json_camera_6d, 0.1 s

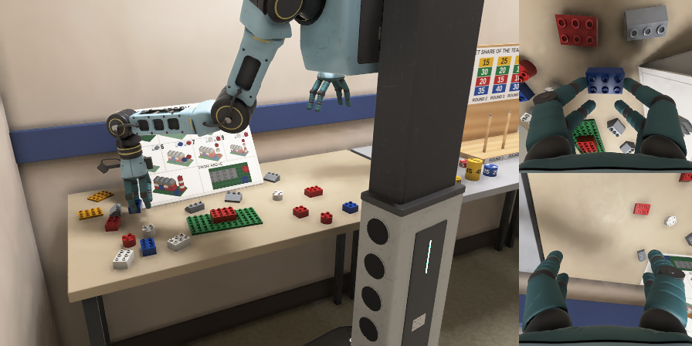R 226 -221 1312, 1 94 35, -84 20 -51, 112, tips 19 -66 131, 19 66 131, -19 66 131, -19 -66 131. L -323 79 1117, 10 93 35, -16 -34 93, 43, tips 18 29 131, 19 -30 131, -19 -22 130, -19 22 130. Base. Camera 510, -2 -94 -35
{"right": {"position": [0.226, -0.221, 1.312], "rotation": [0.547, 0.282, -0.788, -0.837, 0.201, -0.509], "gripper": 0.112, "thumb": [0.019, -0.066, 0.131], "index": [0.019, 0.066, 0.131], "middle": [-0.019, 0.066, 0.131], "ring": [-0.019, -0.066, 0.131]}, "left": {"position": [-0.323, 0.079, 1.117], "rotation": [-0.983, 0.150, -0.110, -0.155, -0.335, 0.929], "gripper": 0.043, "thumb": [0.018, 0.029, 0.131], "index": [0.019, -0.030, 0.131], "middle": [-0.019, -0.022, 0.130], "ring": [-0.019, 0.022, 0.130]}, "base": [0.000, 0.000, 0.000]}

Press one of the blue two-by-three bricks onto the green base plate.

{"right": {"position": [0.226, -0.221, 1.312], "rotation": [0.547, 0.282, -0.788, -0.837, 0.202, -0.509], "gripper": 0.112, "thumb": [0.019, -0.066, 0.131], "index": [0.019, 0.066, 0.131], "middle": [-0.019, 0.066, 0.131], "ring": [-0.019, -0.066, 0.131]}, "left": {"position": [-0.321, 0.073, 1.115], "rotation": [-0.986, 0.142, -0.085, -0.129, -0.336, 0.933], "gripper": 0.029, "thumb": [0.018, 0.025, 0.130], "index": [0.019, -0.023, 0.130], "middle": [-0.019, -0.022, 0.130], "ring": [-0.019, 0.022, 0.130]}, "base": [0.000, 0.000, 0.000]}
